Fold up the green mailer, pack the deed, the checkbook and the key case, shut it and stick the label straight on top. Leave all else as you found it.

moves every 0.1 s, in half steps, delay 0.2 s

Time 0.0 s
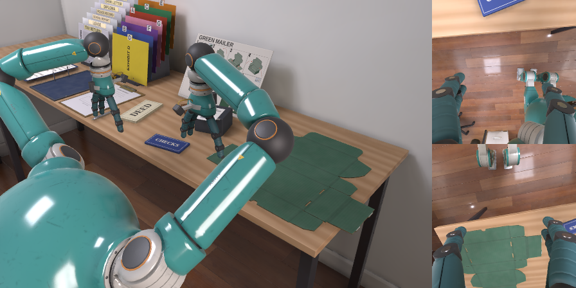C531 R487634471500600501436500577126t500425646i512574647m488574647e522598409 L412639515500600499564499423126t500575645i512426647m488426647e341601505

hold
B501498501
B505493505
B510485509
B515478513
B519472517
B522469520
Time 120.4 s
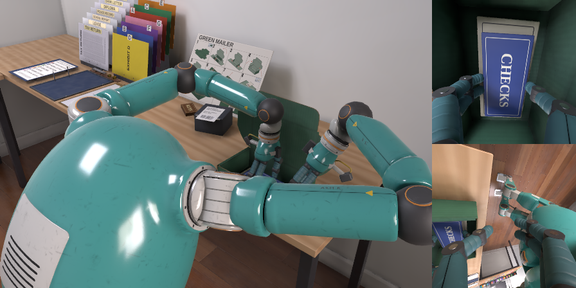C531 R542649435448586498458472413036t500473646i512526646m488526646e575605362 L533677483500600500570500571069t500545646i512459646m488459647e472610526

Lt500491499i500508499m500507499
Lt500499500i500500501m500500501
Lt500501500i500498500m500498500
Lt500502500i500497500m500497500
Lt500503500i500496500m500496500
Lt500508500i500490500m500490500
Lt500509500i500489500m500489500
Lt500509499m500489499
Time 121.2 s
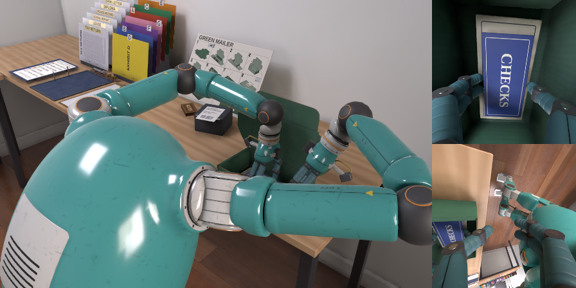C531 R542649434448586498458472413036t500473646i512526646m488526646e575605362 L533677483500600500570500571075t500548646i512456647m488456647e472611526

Lt500506499i500498500m500497500
Lm500501500
L500472500
L500424498t500501499
L485398508t500499500
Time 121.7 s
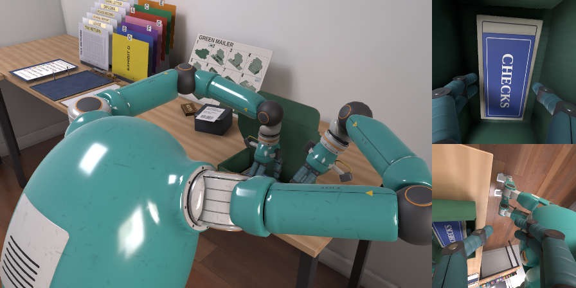C531 R542649435448586498458472413036t500473646i512526646m488526646e575605362 L533677483500600500570500571094t500558645i512447647m488447647e472611526

L459406524t500497500
L433438543t500495501e437460545
L413472558e417474558
L402494566
L400502568500504502500
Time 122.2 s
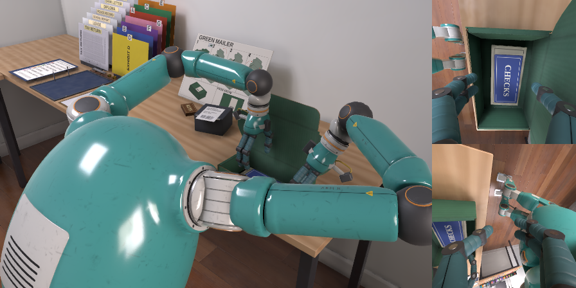C531 R542649434448585498458472413036t500473646i512526646m488526646e575605362 L522656490501600500570499571091t500555645i512447647m488447647e464599531

L398502568500508502500
L398500570500510502500
L405498575500510502500
L414500584500510502500
L428502594500510502500
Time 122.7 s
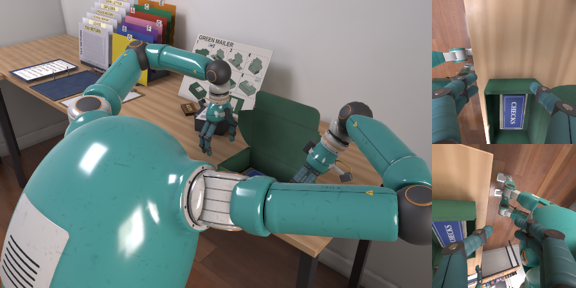C531 R542649435448585498458472413036t500473646i512526646m488526646e575605362 L495656508501600501574499567089t500554646i512447647m488447647e435599546

L437500603500510502500e397498502
L442500607500510502500
L442500607500510502500
L442500609500510502500
L442500611500510502500
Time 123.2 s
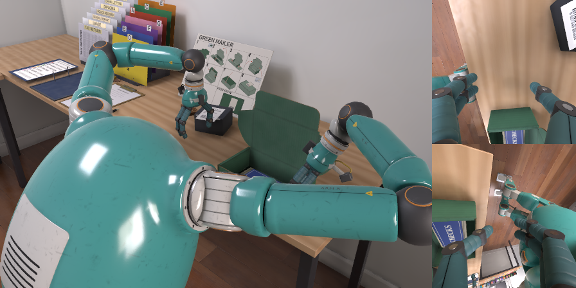C531 R542649434448586498458472413036t500473646i512526646m488526646e575605362 L479656531500600500579500561089t500554646i512447647m488447647e406599548

L442500609500512500500
L442500607502512500500
L444500606502510502500
L444500606500510502500e481496492
L455500583500508500500
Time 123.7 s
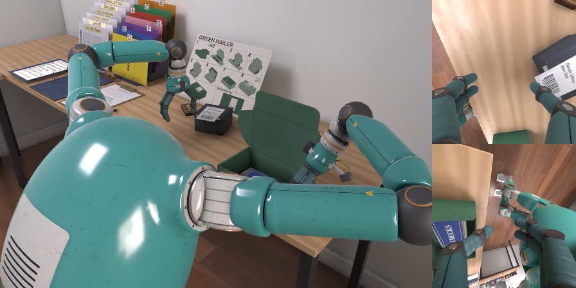C531 R542649435448586498458472413036t500473646i512526646m488526646e575605362 L461656563500600500585500552089t500554646i512447647m488447647e390601545

L479498539502504500500
L497500506
hold
hold
B502502497
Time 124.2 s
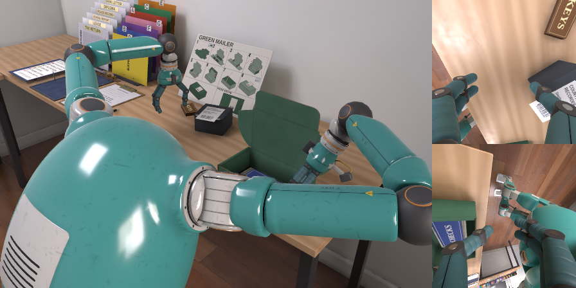C531 R542649434448586498458472413036t500473646i512526646m488526646e575605362 L454656577500600500588500548089t500554646i512447647m488447647e387600545

B507508490
L500502502 B515517480
B522524471
B526527467
B526527467
